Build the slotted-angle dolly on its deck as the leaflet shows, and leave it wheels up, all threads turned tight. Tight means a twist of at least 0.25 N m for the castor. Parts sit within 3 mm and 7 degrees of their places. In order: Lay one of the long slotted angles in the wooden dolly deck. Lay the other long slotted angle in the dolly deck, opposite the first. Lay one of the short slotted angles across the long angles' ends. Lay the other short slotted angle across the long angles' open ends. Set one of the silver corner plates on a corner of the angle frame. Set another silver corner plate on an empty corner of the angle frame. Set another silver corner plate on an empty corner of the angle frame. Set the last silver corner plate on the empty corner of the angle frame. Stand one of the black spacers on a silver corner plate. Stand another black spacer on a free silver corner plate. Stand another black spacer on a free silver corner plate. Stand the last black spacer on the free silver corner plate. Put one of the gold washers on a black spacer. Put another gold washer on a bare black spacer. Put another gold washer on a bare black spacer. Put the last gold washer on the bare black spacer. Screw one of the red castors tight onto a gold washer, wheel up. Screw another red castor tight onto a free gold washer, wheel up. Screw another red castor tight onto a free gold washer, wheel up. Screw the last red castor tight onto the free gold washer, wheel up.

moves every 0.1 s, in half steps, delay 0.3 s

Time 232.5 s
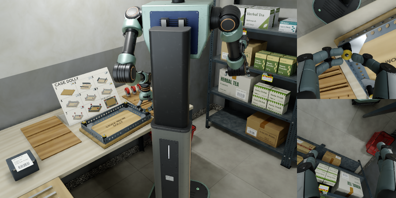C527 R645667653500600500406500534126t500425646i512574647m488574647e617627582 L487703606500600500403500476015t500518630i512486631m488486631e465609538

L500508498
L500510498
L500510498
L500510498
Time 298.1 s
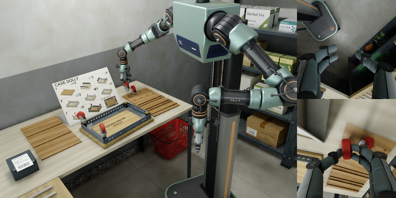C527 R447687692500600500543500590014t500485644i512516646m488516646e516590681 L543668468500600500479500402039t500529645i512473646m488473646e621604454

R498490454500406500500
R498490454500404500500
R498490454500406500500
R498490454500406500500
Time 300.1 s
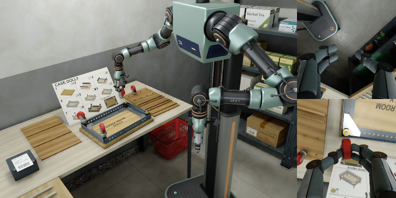C527 R444682650500600500442500419014t500485644i512516646m488516646e518605672 L543668468500600500479500402039t500529645i512473646m488473646e621604454

R515498491498500502500
R525500483
R533502480
R533502480498500500500
R529500482
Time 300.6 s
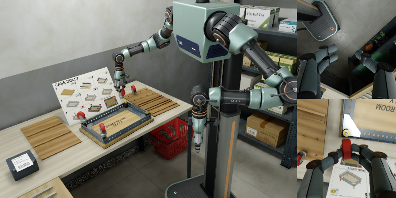C527 R445683649499600500442499419014t500485644i512516646m488516646e518605673 L543668468500600500479500402039t500529645i512473646m488473646e621604454

R520500486
R511502492
R506504497
hold
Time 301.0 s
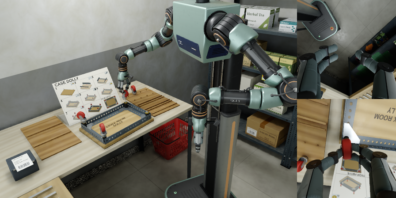C527 R451683645499600499442498419014t500485644i512516646m488516646e523603675 L543668468500600500479500402039t500529645i512473646m488473646e621604454

Rt500519491i500483493
R500498500500500502500
hold
R502498500
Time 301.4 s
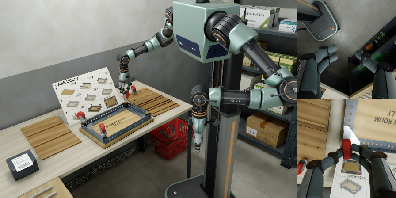C527 R452684644499600499442498419014t500485644i512516646m488516646e523604675 L543668468500600500479500402039t500529645i512473646m488473646e621604454

hold
R502500500
R500502500
R500504500
R500506500
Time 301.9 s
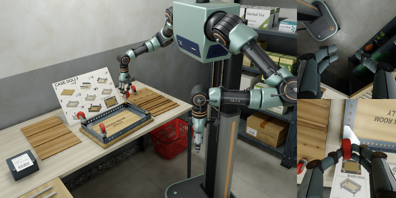C527 R452685644498600499442498419014t500485644i512516646m488516646e523604675 L543668468500600500479500402039t500529645i512473646m488473646e621604454

R502508500
R502508500
R502496500
hold
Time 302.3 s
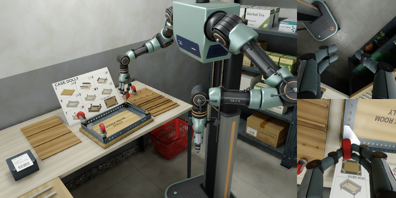C527 R452686644498600499442498419014t500485644i512516646m488516646e524606673 L543668468500600500479500402039t500529645i512473646m488473646e621604454

hold
hold
hold
hold
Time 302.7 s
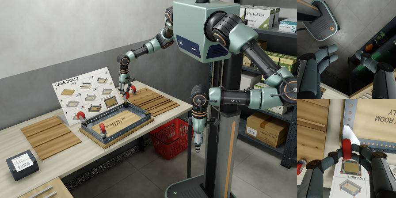C527 R452686644498600499442498419014t500485644i512516646m488516646e524605673 L543668468500600500479500402039t500529645i512473646m488473646e621604454

hold
R500498502
hold
R502498500
R504498497
R504498499
R503498504
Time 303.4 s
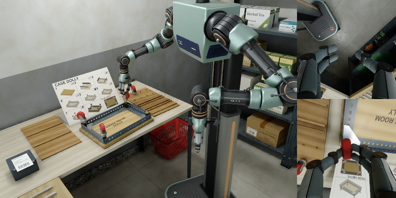C527 R452686644498600499442498419014t500485644i512516646m488516646e523605673 L543668468500600500479500402039t500529645i512473646m488473646e621604454

R500498502
R500498498
R504498497
R506498499
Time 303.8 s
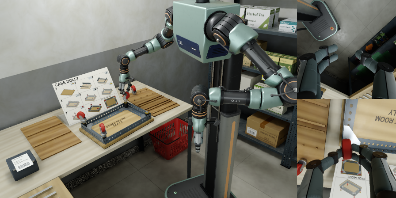C527 R452686644498600499442498419014t500485644i512516646m488516646e524605674 L543668468500600500479500402039t500529645i512473646m488473646e621604454

R504498501
R500500500
R500502500
R500504500
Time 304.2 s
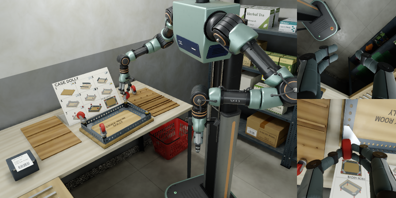C527 R452686644498600499442498419014t500485644i512516646m488516646e524605674 L543668468500600500479500402039t500529645i512473646m488473646e621604454

hold
hold
hold
R502498500500524500500t500514494i500488495m500488495
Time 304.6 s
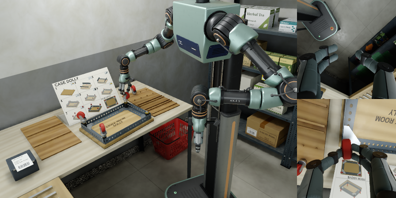C527 R452687644498600499442498419014t500485644i512516646m488516646e524606673 L543668468500600500479500402039t500529645i512473646m488473646e621604454

R499500496500550500500t500504499i500496499m500496499
R495498493500572498500t500499500i500501500m500501500
R492498489498588498500t500498500i500502500m500502500
R488496488498600498500t500497499i500504500m500503500
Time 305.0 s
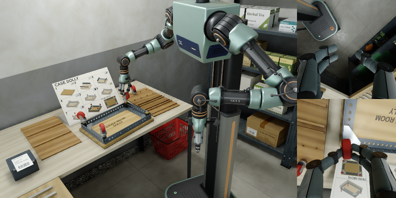C527 R452687644498600499437498422014t500485644i512516646m488516646e524606673 L543668468500600500479500402039t500529645i512473646m488473646e621604454

R484496489500606498500t500497499i500505500m500505500
R480498493500610498500t500487499i500513500m500513500
R478498500500612500500t500483499i500514500m500514500
R479500510500612500500t500483499
